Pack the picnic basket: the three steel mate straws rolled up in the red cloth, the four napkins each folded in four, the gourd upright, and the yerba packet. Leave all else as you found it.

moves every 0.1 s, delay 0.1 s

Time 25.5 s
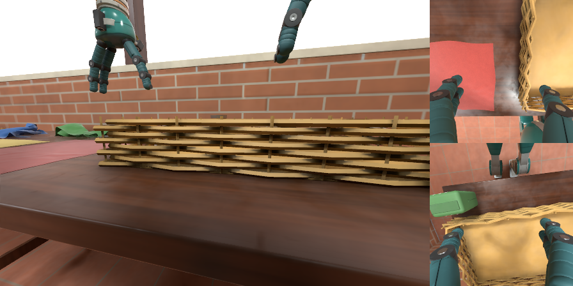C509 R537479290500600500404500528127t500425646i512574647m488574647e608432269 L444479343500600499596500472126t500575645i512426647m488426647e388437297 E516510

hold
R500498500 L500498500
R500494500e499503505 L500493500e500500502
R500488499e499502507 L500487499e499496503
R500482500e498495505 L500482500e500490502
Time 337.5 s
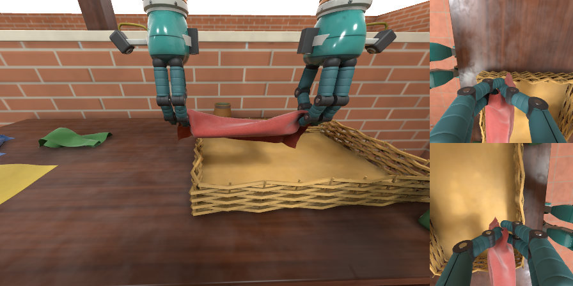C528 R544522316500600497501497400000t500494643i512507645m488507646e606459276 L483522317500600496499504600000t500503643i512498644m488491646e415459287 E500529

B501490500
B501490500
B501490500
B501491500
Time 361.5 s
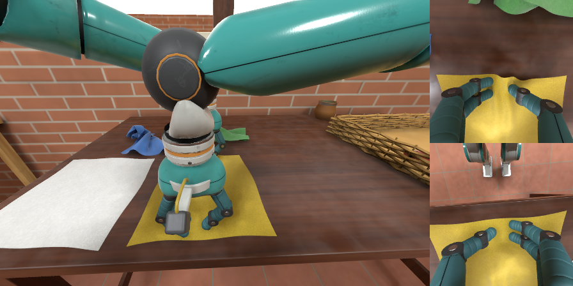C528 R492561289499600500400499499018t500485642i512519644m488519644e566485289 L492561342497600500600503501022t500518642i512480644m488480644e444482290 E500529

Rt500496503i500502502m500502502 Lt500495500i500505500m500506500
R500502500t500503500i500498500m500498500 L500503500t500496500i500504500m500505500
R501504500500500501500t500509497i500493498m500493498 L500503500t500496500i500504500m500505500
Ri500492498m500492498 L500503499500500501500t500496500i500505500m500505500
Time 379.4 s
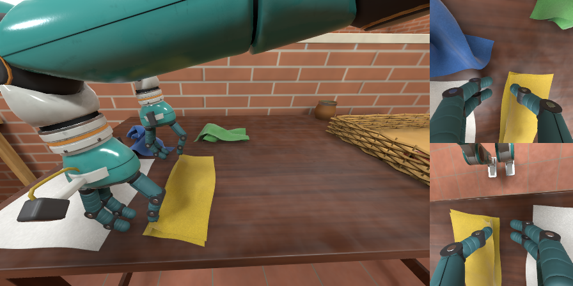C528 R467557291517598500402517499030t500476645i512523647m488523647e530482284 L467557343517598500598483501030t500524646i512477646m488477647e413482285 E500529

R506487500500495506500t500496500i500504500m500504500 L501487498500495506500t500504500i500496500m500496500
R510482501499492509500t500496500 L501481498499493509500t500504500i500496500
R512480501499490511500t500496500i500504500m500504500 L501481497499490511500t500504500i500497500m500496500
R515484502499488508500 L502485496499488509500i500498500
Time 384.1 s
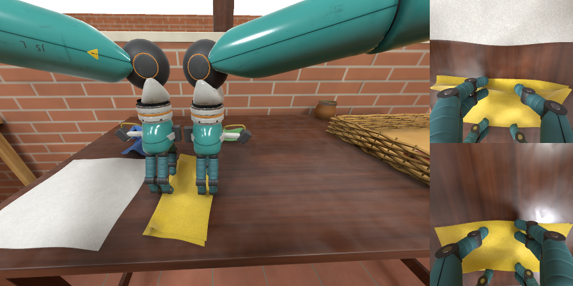C528 R497560316500600500497500400044t500469645i512530647m488530647e564481290 L472559317500600498503502600044t500531646i512470647m488470647e409481284 E500529

R500504500 L500504500
R500505500 L500505500
L499505500
hold
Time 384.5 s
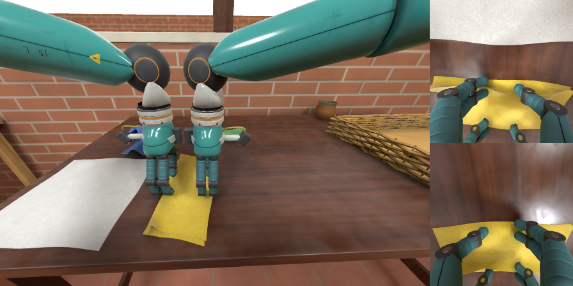C528 R497561316500600500498500400044t500469645i512530647m488530646e564481290 L472561317500600498503502600044t500531645i512470647m488470646e409482284 E500529

hold
Rt500503500i500498500m500498500 Lt500498500i500502500m500502500
R500504500t500508498i500494499m500495499 Lt500492498i500506499m500506499
R500503500t500513497i500491498m500491498 L499504500t500487497i500509498m500509498
R500502500499500500500t500513497i500490498m500490498 L499503500498500500500t500487497i500509498m500510498
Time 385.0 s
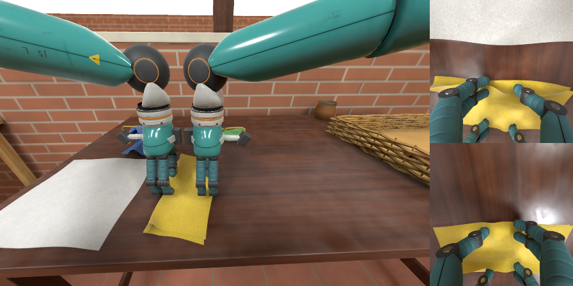C528 R497561316500600499498499400037t500473644i512527646m488527645e564481290 L472561317500600499503501600037t500527644i512474646m488473646e409482284 E500529

R501502501t500509498i500492499m500491499 Lt500490498i500508498m500509499
R501501501499500499500t500507499i500493499m500492499 Lt500493499i500507499m500508500
R501502501t500505499i500494499m500493499 L500502500t500494499i500506499m500507499
Rt500505500i500495500m500494500 L500502500499500501500t500495499i500505499m500506499
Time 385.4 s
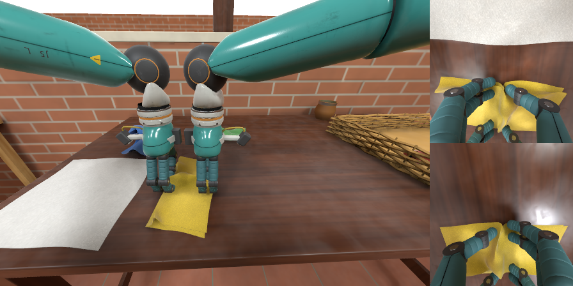C528 R497561315500600498498498400015t500485642i512517644m488517644e564482290 L472561317501600497503503600015t500515642i512483644m488482644e409482284 E500529

R500502500t500504500i500495500m500495500 L500503500t500495500i500505500m500505500
R500503500499500500500t500504500i500496500m500496500 L500503500499500500500m500504500
R500504500t500504499i500495499m500495499 L499504500t500496500i500504500m500505500
R500504501499500500500m500496500 Lt500496499i500504499m500505499
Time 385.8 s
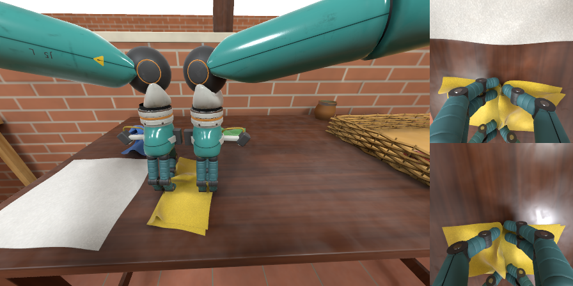C528 R497561315500600497498497400006t500490642i512512644m488512644e563482290 L472561317500600496503504600005t500510642i512488644m488487644e410482284 E500529

Rt500504499i500496500m500495500 L499505500499500501500t500496499i500504499m500506499
R501504501t500504499i500497500 Lt500496499
R501504501499500500500i500497500m500496500 L499504500499500500500i500502500
Rt500504500i500497500m500496500 L499504500499500500500t500496499m500506499
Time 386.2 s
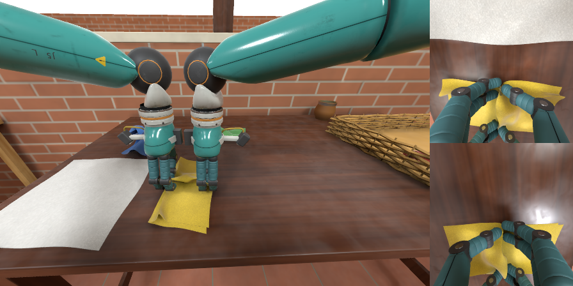C528 R496561315500600496498496400000t500492641i512508644m488509643e563482290 L472561317500600495503505600002t500509642i512492643m488488644e410482284 E500529

Rt500504499 Li500501500
R501504501499501500500t500505499i500496499m500495499 L499505500499500501500t500495499i500502500m500507499
hold
R501504501t500505498m500494499 L499504500499500500500
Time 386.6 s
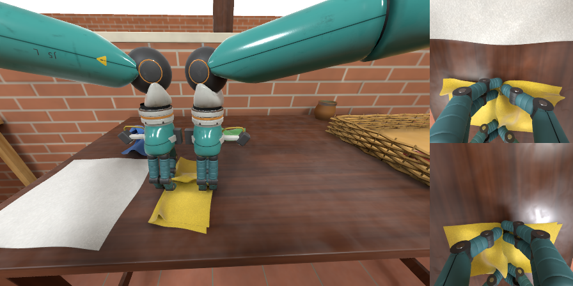C528 R497561316499600495497495400000t500493642i512507644m488509644e563482290 L472561317500600494503506600001t500508642i512493643m488488645e410482284 E500529

Rt500505498i500496499 Lt500494498i500502500m500508498
R501503501 L499504500499500501500
hold
R501503501500500499500t500506498m500494498 Li500503499m500508498
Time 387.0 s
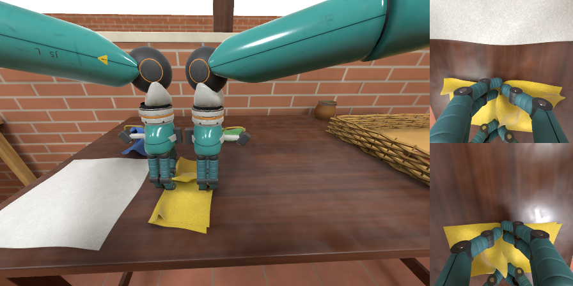C528 R497561315499600494497494400000t500493642i512507644m488509645e563482290 L472561317500600493503507600000t500508643i512494644m488488645e411482284 E500529

Ri500496498
Lm500509498
Ri500495498m500493498 Lt500493497
Ri500496499
hold
R501502501i500496499 L499502500
R501497501 L499498500
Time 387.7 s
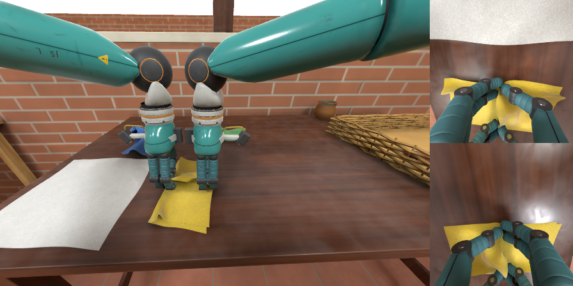C528 R497561315500600495498495400000t500493643i512506644m488509645e563482290 L472561317500600493503507600000t500508643i512494644m488488646e411482285 E500529

R501491501 L499492500501500500500
R501484501501500500500t500506498i500496499m500494498 L499484500502500500500i500502500m500509497
R501480500m500494498 L499480500502500500500t500495498
R500480499501500500500m500493498 L499481500502500500500i500503499
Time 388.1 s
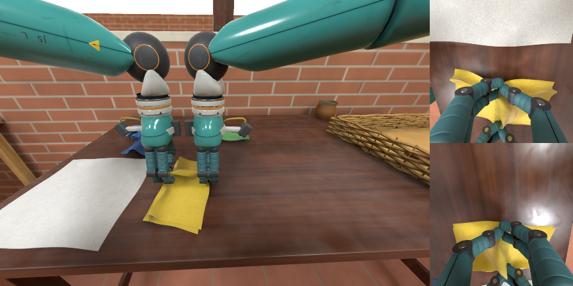C528 R497556316500600496498496400000t500495642i512504644m488508645e564480290 L472556316500600495503505600000t500505642i512496644m488492645e409480284 E500529

R500481499t500506497i500496498 L499481500
R500481499501500500500t500507497m500492497 L499481500501500500500t500494498m500507497
R501481500 L500481499
R501481500 L500481499501500500500i500503499
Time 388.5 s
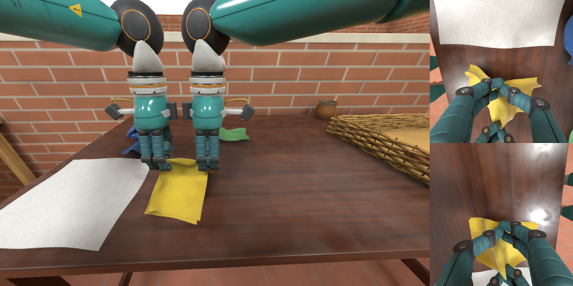C528 R497547315500600497498497400000t500495643i512503644m488507645e566475291 L472547317500600497503503600000t500505642i512496644m488492645e407475284 E500529

R501481500501500500500 L499481500
R500481499 L499481500m500508497
R500481500e500486500 L500481500501500500500
R500481500 L500481499
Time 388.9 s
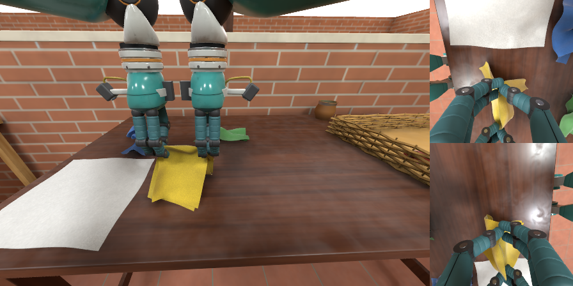C528 R497538315500600499498498400000t500495643i512503644m488507645e567470291 L472538317500600498503502600000t500505642i512496644m488492645e406470284 E500529

R500483500501500500500 L500483499i500504499
R500488499 L500488500500500500500
R500492500 L500493500t500494498
L500497500t500493497
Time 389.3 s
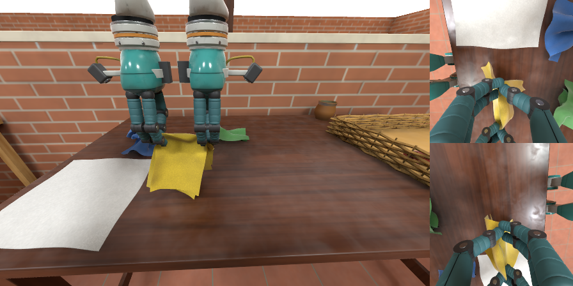C528 R497531315500600500498500400000t500495643i512503644m488507645e568465291 L472532317500600500503500600000t500505642i512497644m488492646e405466283 E500529

hold
Li500504498m500509497
hold
hold
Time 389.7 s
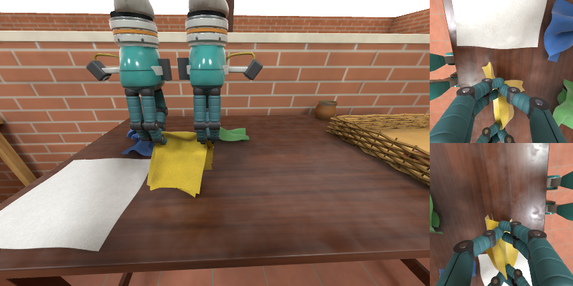C528 R497531316500600500498500400000t500495643i512503644m488508646e568465291 L472531316500600500503500600000t500505643i512497644m488492646e405466283 E500529

hold
Lm500509496
hold
hold
R502497503 L502497504
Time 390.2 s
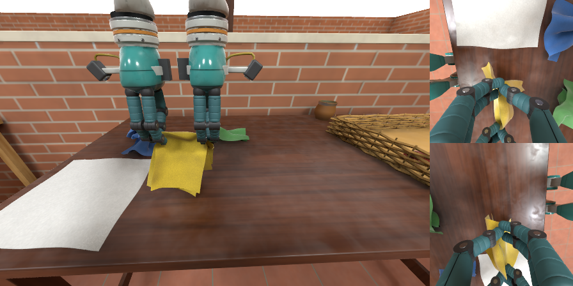C528 R497531316500600499498499400000t500495643i512503644m488507645e568465291 L472531317500600500503500600000t500505643i512497644m488492646e405466283 E500529

R505493508 L505493508
R508489513 L508489512
R510487516 L509487515500499500500
R511485518501499500500 L510485517
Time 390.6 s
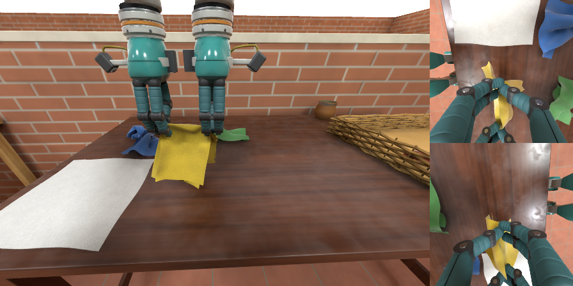C528 R500527320500600499498499400000t500495643i512503644m488507645e569464291 L474527321500600499503501600000t500505643i512497644m488492646e408465285 E500529

R510485518 L510485517501499500500
R510485517 L511485517
R510485517 L511485517
R511485518500499499500 L511485517
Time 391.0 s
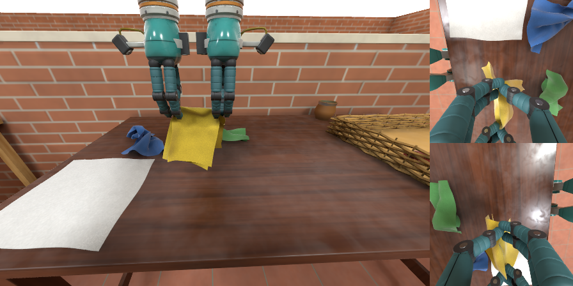C528 R504521328500600500499500400000t500495643i512503644m488507645e570461291 L479521328500600500501500600000t500505643i512497644m488492646e415462287 E500529

R511486517 L510485516500499500500
R510486517 L510485516
R510485517 L510485517501499500500
R510485517500499500500 L510485517
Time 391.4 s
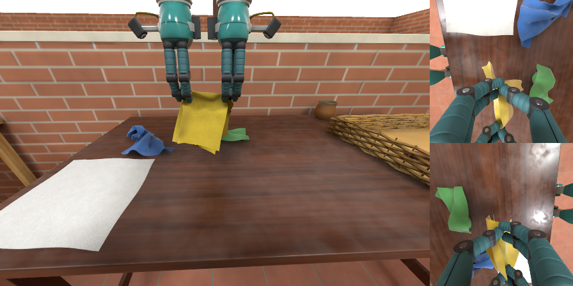C528 R509514335501600500500500400000t500495643i512503644m488508646e569458290 L483514335500600500500500600000t500505643i512497644m488492646e424459289 E500529

R510486517 L510485516
R508489514 L509489513
R505492509501500500500 L506492509500499501500
R502496505 L503496505
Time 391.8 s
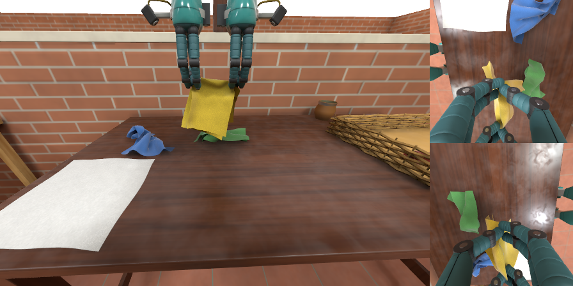C528 R513508342500600500500500400000t500495643i512503644m488507645e567455290 L487508342500600500500500600000t500505643i512497644m488492646e432456291 E500529

L501499502501500500500
hold
L499500500
hold
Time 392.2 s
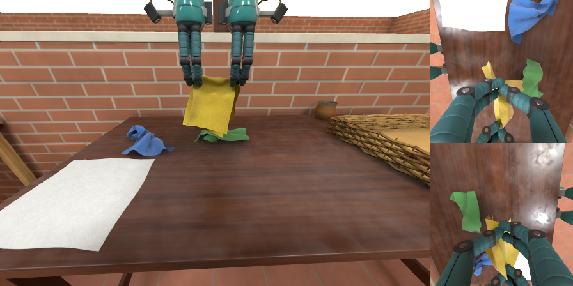C528 R513508343500600501500501400000t500495643i512503644m488507645e567455290 L488508343500600501499499600000t500505643i512497644m488492646e435455291 E500529

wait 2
B500499500
B501497500
B501495500
B501493500
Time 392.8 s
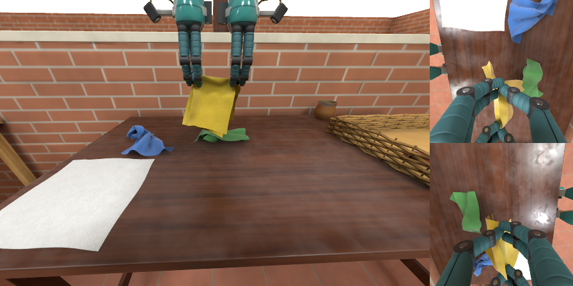C528 R513508343501600501500501400000t500495643i512503644m488507645e567455290 L488508343500600501499499600000t500505643i512497644m488492646e435455291 E500529

B502490500
B502488500
R501500500 B503486501
B503484501
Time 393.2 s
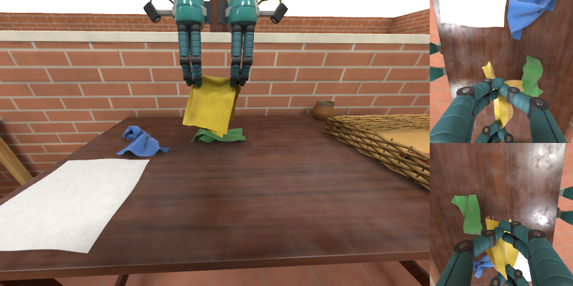C528 R513508343501600501500501400000t500495643i512503644m488507645e567455290 L488508343500600501499499600000t500505643i512497644m488492646e435455291 E500529

B503482500
B504480500
B505478501
B505476501
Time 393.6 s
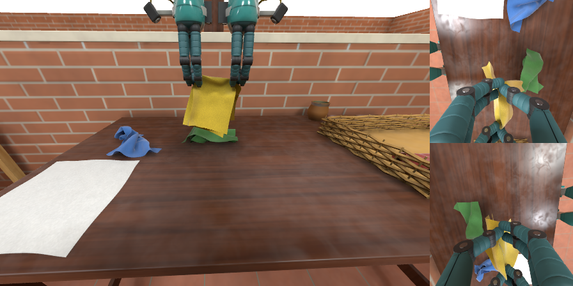C528 R513508343501600501500501400000t500495643i512503644m488507645e567455290 L488508343500600501499499600000t500505643i512497644m488492646e435455291 E500529

B505474500
B505473500
B505471501
B505469501
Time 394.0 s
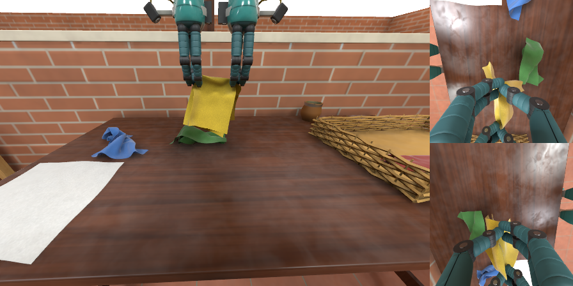C528 R513508343500600501500501400000t500495643i512503644m488507645e567455290 L488508343500600501499499600000t500505643i512497644m488492646e434455291 E500529

B506469501
B507467501
B507466501
B507465500
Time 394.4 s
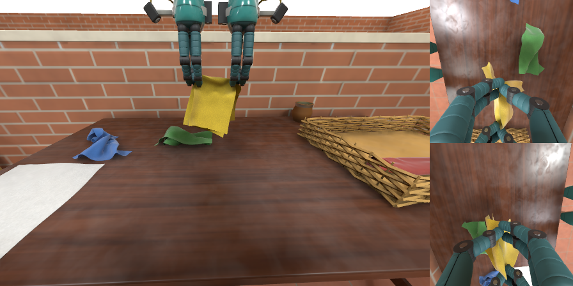C528 R513508343501600501500501400000t500495643i512503644m488507645e567455290 L488508343500600501499499600000t500505643i512497644m488492646e435455291 E500529

B507464500
B507463501
B507462501
B507461501
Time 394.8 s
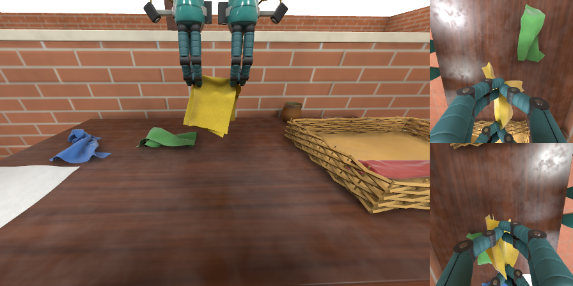C528 R513508343500600501500501400000t500495643i512503644m488507645e567455290 L488508343500600501499499600000t500505643i512497644m488492646e435455291 E500529

B507461501
B507461501
B508461501
B508460501
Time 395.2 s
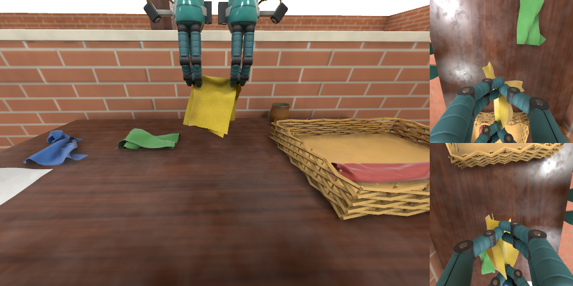C528 R513508343500600501500501400000t500495643i512503644m488507645e567455290 L488508343500600501499499600000t500505643i512497644m488492646e434455291 E500529

B508460501
B507460501
B507461501
B507461501
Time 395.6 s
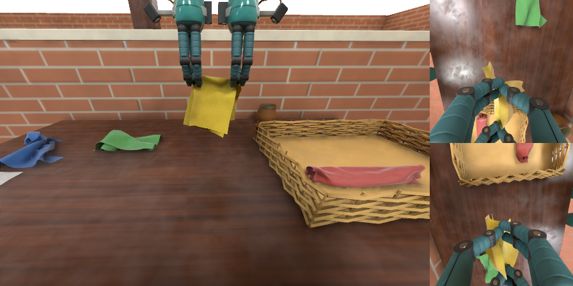C528 R513508343500600501500501400000t500495643i512503644m488507645e567455290 L488508343500600501499499600000t500505643i512497644m488492646e434455291 E500529

B508462501
B508462501
B507463500
B506464500
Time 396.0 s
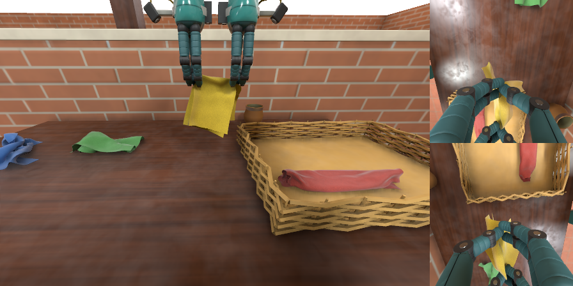C528 R513508343500600501500501400000t500495643i512503644m488507645e567455290 L488508343500600501499499600000t500505643i512497644m488492646e434455291 E500529

B506465501
B507466501
B507468501
B506469501
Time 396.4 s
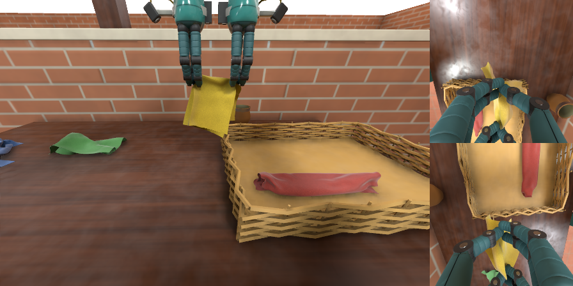C528 R513508343500600501500501400000t500495643i512503644m488507645e567455291 L488508343500600501499499600000t500505643i512497644m488492646e434455291 E500529

B505470501
B505471500
B505473500
B505475501
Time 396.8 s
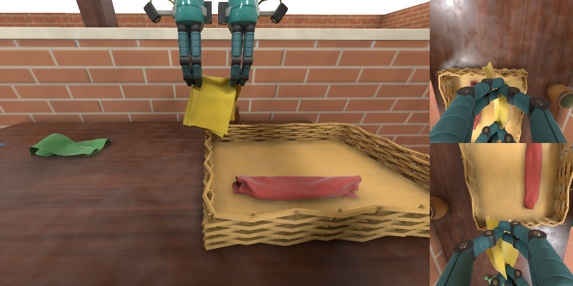C528 R513508343500600501500501400000t500495643i512503644m488507645e567455290 L488508343500600501499499600000t500505643i512497644m488492646e434455291 E500529

B505477501
B504478500
B504480500
B504482501
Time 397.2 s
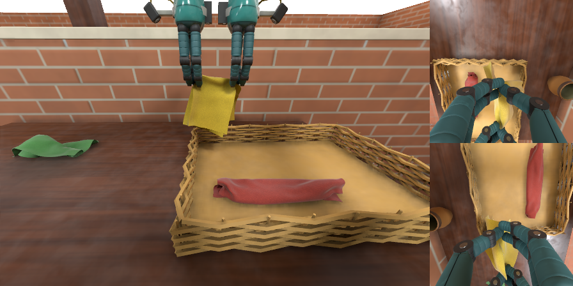C528 R513508343500600501500501400000t500495643i512503644m488507645e567455290 L488508343500600501499499600000t500505643i512497644m488492646e435455291 E500529

B503484501
B502487500
B502489500
B502491500
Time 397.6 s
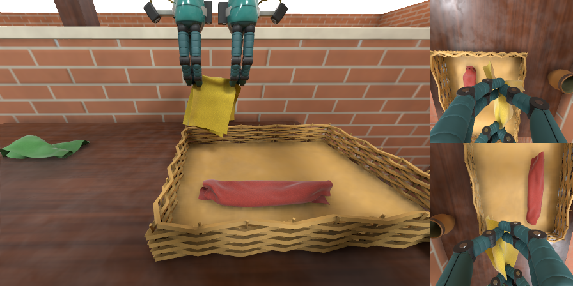C528 R513508343500600501500501400000t500495643i512503644m488507645e567455290 L488508343500600501499499600000t500505643i512497644m488492646e434455291 E500529

B501493500
B501495500
hold
hold
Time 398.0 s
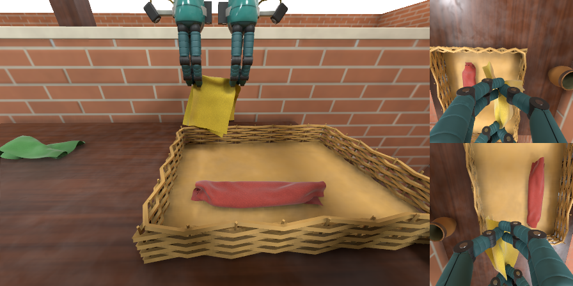C528 R513508343500600501500501400000t500495643i512503644m488507645e567455290 L488508343500600501499499600000t500505643i512497644m488492646e434455291 E500529

hold
hold
hold
hold
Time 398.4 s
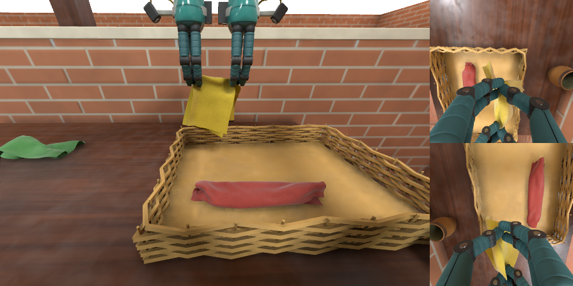C528 R513508343500600501500501400000t500495643i512503644m488507645e567455290 L488508343500600501499499600000t500505643i512497644m488492646e435455291 E500529

hold
hold
hold
hold
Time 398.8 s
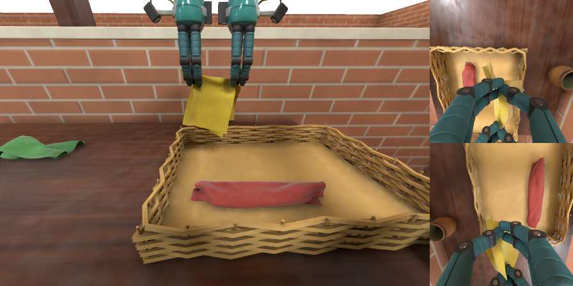C528 R513508343500600501500501400000t500495643i512503644m488507645e567455290 L488508343500600501499499600000t500505643i512497644m488492646e434455291 E500529

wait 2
R500504500 L501504500
R501508500 L501508500
R502513501 L502514501
R502516502 L502516501
R502518502 L502518502
